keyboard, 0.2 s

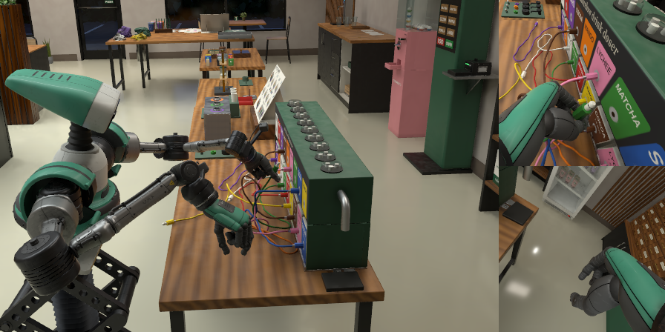R -42 612 1054, 1 100 0, 99 -1 -13, 14, tips 15 27 124, 15 67 125, 7 43 74, -10 40 66, -21 39 59. L 84 669 1629, 67 73 -12, 6 -22 -97, 0, tips 12 -43 123, 17 -51 124, 6 -44 69, -10 -40 61, -21 -39 55. Base. Camera 875, -1 36 93, 100 2 0

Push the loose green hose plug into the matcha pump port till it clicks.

L> middle 0 0 -3 ring 0 0 -1 little 0 0 -1
